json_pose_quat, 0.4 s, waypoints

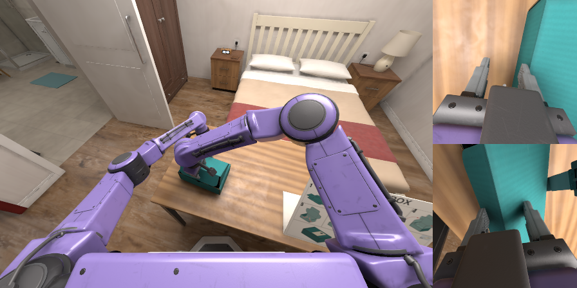R 437 77 132, 23 -10 -97, 90 -37 25, 61. L 575 23 69, -20 -32 -93, -92 38 6, 50. Base. Head 0 52. Camera 123 3 717, 62 0 -79, 0 -100 0
{"right": {"position": [0.437, 0.077, 0.132], "rotation": [0.106, 0.825, 0.551, 0.068], "gripper": 0.061}, "left": {"position": [0.575, 0.023, 0.069], "rotation": [0.175, 0.550, -0.812, 0.079], "gripper": 0.050}, "base": [0.000, 0.000, 0.000], "head": [-0.001, 0.907]}

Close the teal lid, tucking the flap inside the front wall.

{"right": {"position": [0.436, 0.074, 0.100], "rotation": [0.027, 0.831, 0.555, 0.019], "gripper": 0.058}, "left": {"position": [0.574, 0.021, 0.067], "rotation": [0.177, 0.550, -0.813, 0.077], "gripper": 0.051}, "head": [0.001, 0.907]}
